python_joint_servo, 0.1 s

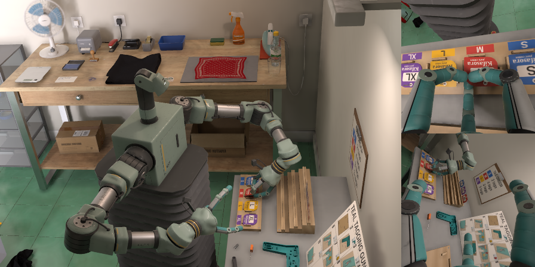R joints -25 100 11 124 -6 39 132, 403 -220 278, 31 93 -20, 89 -21 40, 142, tips 0 -82 147, 71 41 147, -71 41 147. L joints 73 39 -88 92 150 -109 35, 384 152 36, -57 -28 -77, -59 80 15, 4, tips 0 9 133, 9 -5 133, -10 -5 146. Torso joints 353. Base. Camera 875 -1336 1383, -36 75 -55, 92 38 -8
right.servo_j([-0.430, 1.749, 0.187, 2.164, -0.097, 0.682, 2.304])
right.gripper.move(0.142)
right.move_thumb(0.000, -0.082, 0.147)
right.move_index(0.071, 0.041, 0.147)
right.move_middle(-0.071, 0.041, 0.147)
left.servo_j([1.272, 0.678, -1.541, 1.603, 2.616, -1.902, 0.611])
left.gripper.move(0.004)
left.move_thumb(0.000, 0.009, 0.133)
left.move_index(0.009, -0.005, 0.133)
left.move_middle(-0.010, -0.005, 0.146)
torso.move(0.353)
base.move(0.000, 0.000, 0.000)

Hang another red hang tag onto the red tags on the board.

left.servo_j([1.276, 0.651, -1.542, 1.579, 2.619, -1.902, 0.613])
left.gripper.move(0.006)
left.move_index(0.009, -0.005, 0.132)
left.move_middle(-0.012, -0.009, 0.147)
